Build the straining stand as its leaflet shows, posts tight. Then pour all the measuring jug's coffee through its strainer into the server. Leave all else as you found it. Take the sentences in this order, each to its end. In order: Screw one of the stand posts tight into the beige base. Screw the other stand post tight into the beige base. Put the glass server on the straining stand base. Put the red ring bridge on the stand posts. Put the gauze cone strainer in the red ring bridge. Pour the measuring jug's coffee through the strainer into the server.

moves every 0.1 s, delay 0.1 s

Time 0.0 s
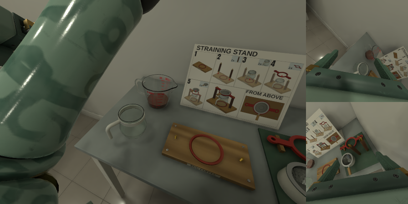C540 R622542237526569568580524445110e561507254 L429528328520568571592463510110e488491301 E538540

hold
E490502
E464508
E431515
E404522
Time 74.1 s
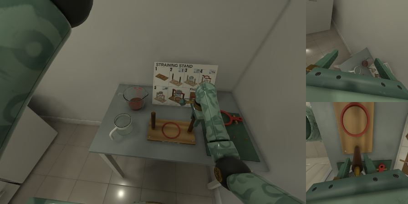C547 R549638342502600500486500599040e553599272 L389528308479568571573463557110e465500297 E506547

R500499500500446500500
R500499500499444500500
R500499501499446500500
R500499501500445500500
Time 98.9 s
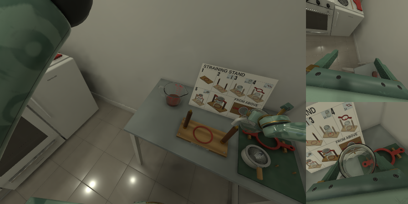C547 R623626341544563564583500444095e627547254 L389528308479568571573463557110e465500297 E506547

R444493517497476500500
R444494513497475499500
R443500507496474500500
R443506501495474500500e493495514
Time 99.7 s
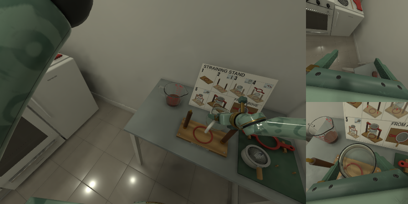C547 R579631344496572569600497509095e622545265 L389528308479568570573463557110e465500297 E506547

R471520486496486501500
R483512491498492500500
R493505494499496500500
R498500498
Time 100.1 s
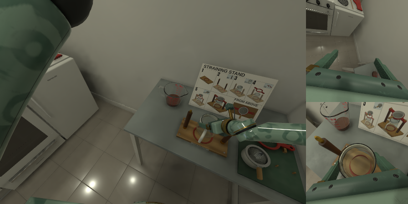C547 R568638339484576563596498527095e619549268 L389528308479568570573463557110e465500297 E506547

hold
R500499500
hold
hold
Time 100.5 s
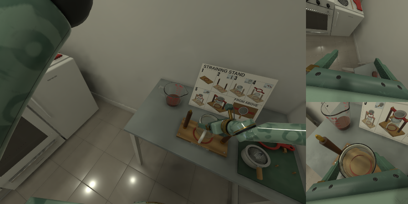C547 R568638339483576563596499527095e619549268 L389528308479568571573463557110e465500297 E506547

hold
hold
R501505498499496500500
R501511497499493500500
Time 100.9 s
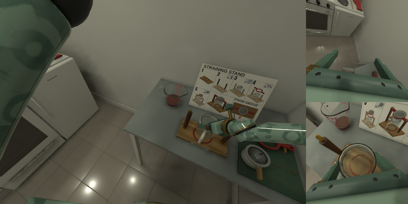C547 R568638339483576563596499528095e619549268 L389528308479568571573463557110e465500297 E506547

R501513497
R501512498500498500500
R500510498
R500507499
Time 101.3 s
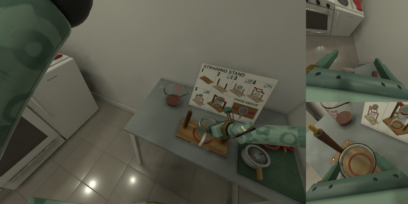C547 R569644338479576561594499534095e618551268 L389528308479568570573463557110e465500297 E506547

hold
hold
hold
R500501499
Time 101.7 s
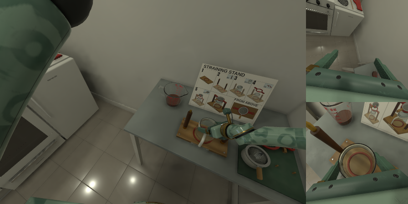C547 R569645338479576561594499534095e618553268 L389528308479568571573463557110e465500297 E506547

R500502500
hold
hold
hold
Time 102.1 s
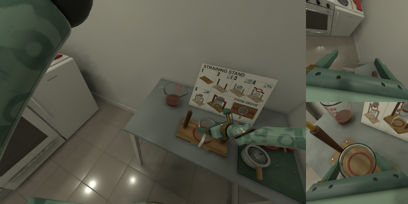C547 R569646338478576561594500534095e618553268 L389528308479568571573463557110e465500297 E506547

R500499500500500500500
hold
hold
hold
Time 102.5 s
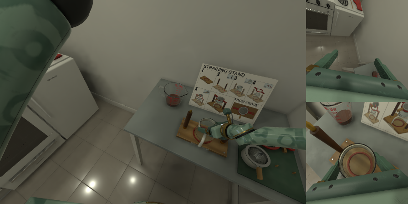C547 R569646338478576561594500534095e618553268 L389528308479568570573463557110e465500297 E506547

R500500500500500500515
hold
hold
hold
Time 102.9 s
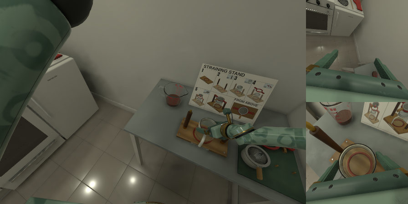C547 R569646338478576561594500534110e618553268 L389528308479568571573463557110e465500297 E506547

R499499499
R500489498500500499500
R501475498
R504465498500501499500e510475492
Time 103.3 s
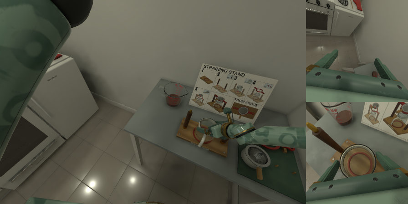C547 R569643338479576561594499534110e618552268 L389528308479568571573463557110e465500297 E506547

R509461499500503500500e512478486
R526469501498511499500e513486481
R544481503497521499500
R556493502496526499500
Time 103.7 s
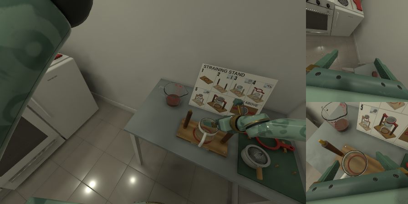C547 R576630338486578562597498524110e623544263 L389528308479568571573463557110e465500297 E506547

R559499501496527499460
R559503497498527498460
R558504493500528498460
R559506489501528497461
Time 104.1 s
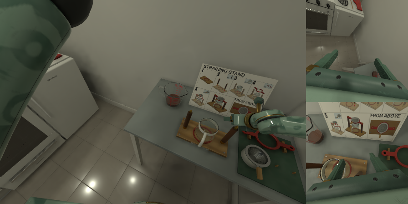C547 R600630338512580559599496485065e626543257 L389528308479568571573463557110e465500297 E506547

R557507487501527497500
R556510484502527497500
R554512483502527497500
R552515480503524496500e500506498
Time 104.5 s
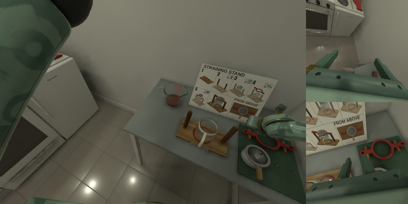C547 R621632333534578553588494452035e628545252 L389528308479568571573463557110e465500297 E506547

R550517479505521496500
R549520477507519495500
R547522476507519495500
R543522476507518495500
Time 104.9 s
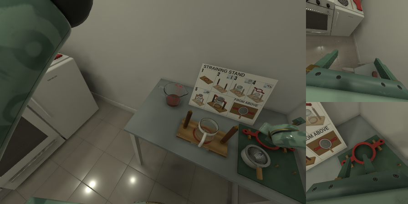C547 R645641324556571543565494425035e628549251 L389528308479568571573463557110e465500297 E506547

R539521477506516495500
R530516482505512496500
R518509489503508498500
R508504494
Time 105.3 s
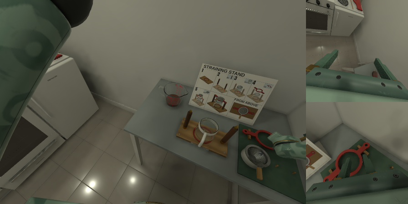C547 R659648316568564536549498413035e627555251 L389528308479568571573463557110e465500297 E506547

hold
hold
hold
hold
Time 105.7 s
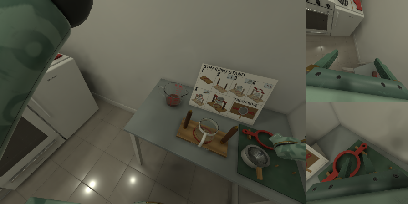C547 R661649315569564535547498412035e626556251 L389528308479568571573463557110e465500297 E506547

R505510502500501500500
R510521504
R510525505500501500500
R509522504e487516516
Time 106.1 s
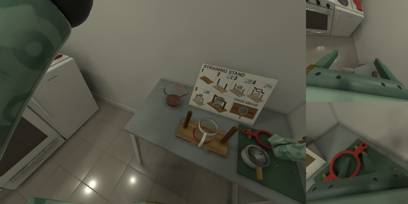C547 R663655316569564534546498411035e624559254 L389528308479568571573463557110e465500297 E506547

R506519502
R504516502
R502514500
R502512500
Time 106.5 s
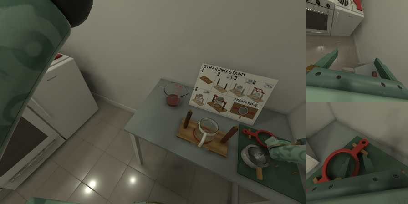C547 R666662318569563534546498411035e619566259 L389528308479568571573463557110e465500297 E506547

R501507500
R500502500
hold
R500499499500500500465
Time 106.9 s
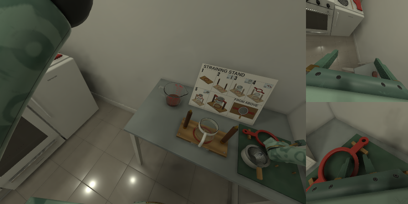C547 R666665318569563534546498411035e617569261 L389528308479568571573463557110e465500297 E506547

hold
R500500500
hold
hold
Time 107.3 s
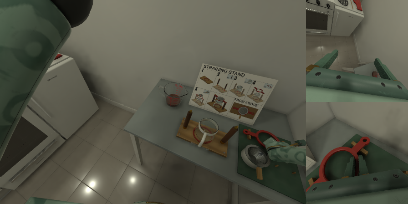C547 R666665318569563534546498411012e617569260 L389528308479568571573463557110e465500297 E506547

hold
R498485500
R494470500500501500500
R484459501500505500500
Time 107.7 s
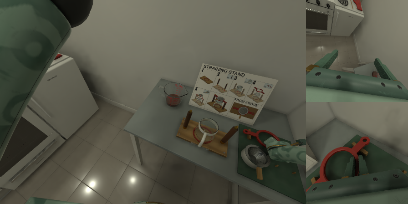C547 R666661317569563534546498411012e618567260 L388528308479568570573463557110e465500297 E506547

R471456502500508500500
R464456503500509500500
R461457502500510500500e506480499
R459460501500510500500e502484504
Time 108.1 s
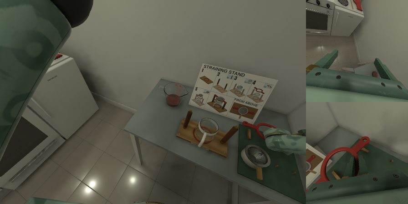C547 R656646318572564528538498407012e625557255 L389528308479568571573463557110e465500297 E506547

R457461501500510500500e500487506
R454464501500507501500e498490509
R452468500500504501500e497491510
R450470500
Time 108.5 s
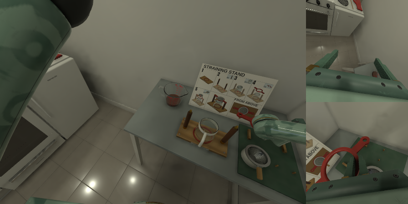C547 R636629318574564518526498403012e625551257 L389528308479568570573463557110e465500297 E506547

R448472500
R447476499499500501500
R446480498499499501500
R445484498499497501500e482495528
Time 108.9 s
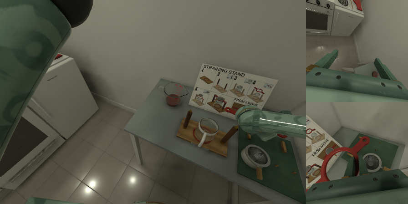C547 R615619318574565518525498403012e622549264 L389528308479568570573463557110e465500297 E506547

R443488498499495501500e479493531
R441494497499492502500
R441500496500489502500
R443504496500488502500
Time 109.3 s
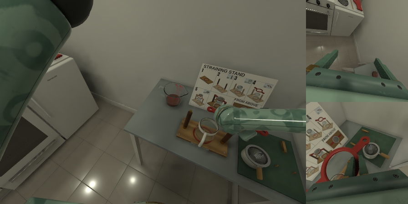C547 R594615317571566522532497405012e614547275 L389528308479568570573463557110e465500297 E506547

R448506495500489502500
R461505496500492501500
R475503498500495501500
R489501499500497501500
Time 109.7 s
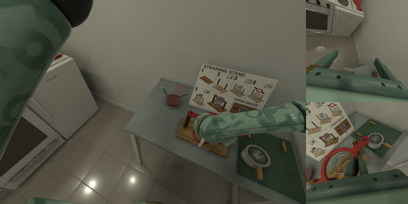C547 R573617315566568533547498412012e602548286 L389528308479568570573463557110e465500297 E506547

hold
hold
hold
hold
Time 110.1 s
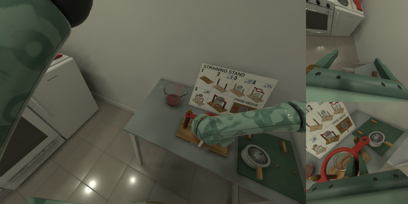C547 R571617315564568534549498413012e601549287 L389528308479568571573463557110e465500297 E506547

R505500511501501499500
R511502521502501499500
R515502527503501499500
R515503526503500500500
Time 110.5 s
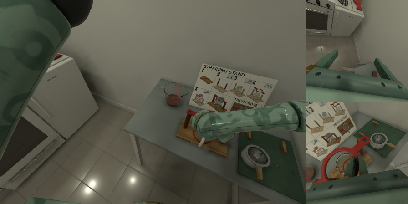C547 R573618319566567534548498412012e601550286 L389528308479568571573463557110e465500297 E506547

R510505519503500500500
R504508508
R501509503
R500510501
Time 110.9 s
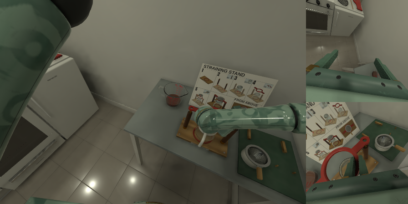C547 R577621327566566536547501412012e602553285 L389528308479568571573463557110e465500297 E506547

R500511499
R500510499
R500510500
R500510500
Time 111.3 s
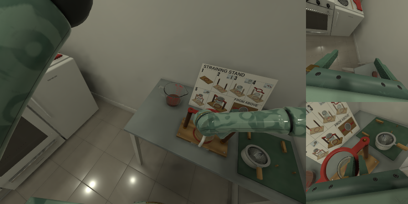C547 R577625327566566536548501412012e602555285 L389528308479568571573463557110e465500297 E506547

R500506500
R501503501
hold
hold
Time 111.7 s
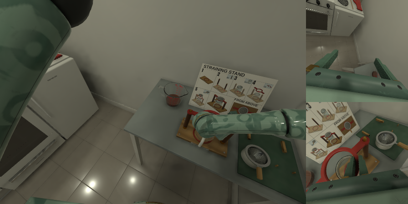C547 R577627327566566537548501412011e601557285 L389528308479568571573463557110e465500298 E506547

R500500500500500500500
hold
hold
hold
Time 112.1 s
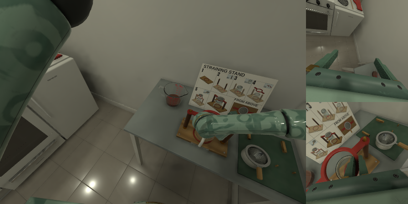C547 R577627327566565537548501412011e601557284 L389528308479568571573463557110e465500297 E506547

R500500500500500500524
hold
hold
hold
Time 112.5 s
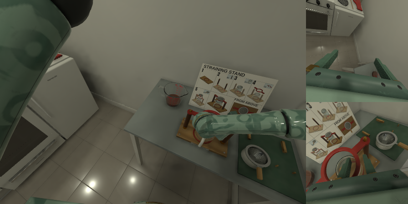C547 R577627327566565537548501412035e601557284 L389528308479568571573463557110e465500297 E506547

R500498499
R498489498500501501500
R495478497500501501510
R501473492500499500500
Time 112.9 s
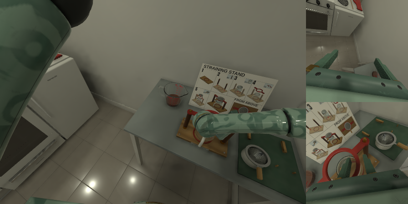C547 R577625326566566536548501412035e601556284 L389528308479568571573463557110e465500297 E506547

R513475485500495499500
R528487480501492498500
R538501478502490498500
R541512476502489497500
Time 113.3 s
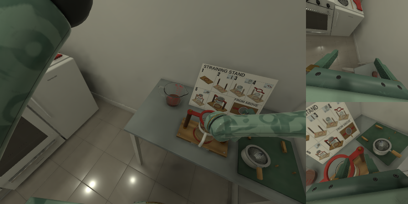C547 R584617320563565542555501416045e610551279 L389528308479568571573463557110e465500297 E506547

R540516474502488497500
R537519472502487497500
R534520471502487497500
R531522469503487496500e520505447
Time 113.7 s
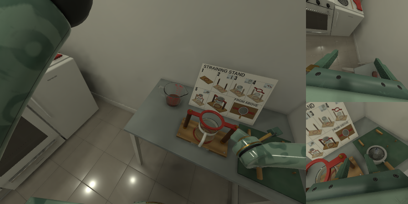C547 R598623311558562553566501425045e624551259 L389528308479568571573463557110e465500297 E506547

R529524468503486496500e516506445
R526525467503486496500e511503452
R523527466503487496500e507501463
R518528466503488496500e503504473
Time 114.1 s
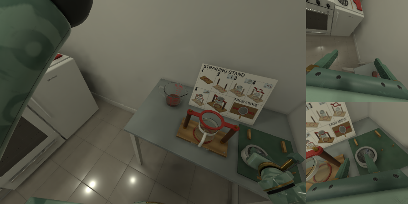C547 R611635296548557566581500441045e631553238 L388528308479568571573463557110e465500297 E506547

R513527467502488497500e501505481
R509521474502490498500e500505488
R506514483501494498500e499506492
R503507492501497499500
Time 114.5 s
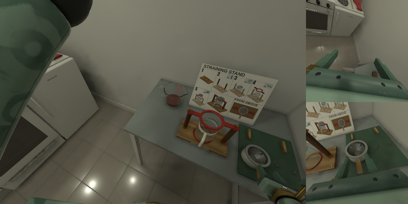C547 R616645284540553575589499454045e632554230 L388528308479568571573463557110e465500297 E506547

hold
hold
hold
hold
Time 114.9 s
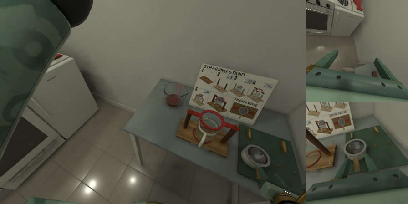C547 R617646282539553576589499455045e632555228 L389528308479568571573463557110e465500297 E506547

hold
R496506502
R493512505499501501500
R497516508
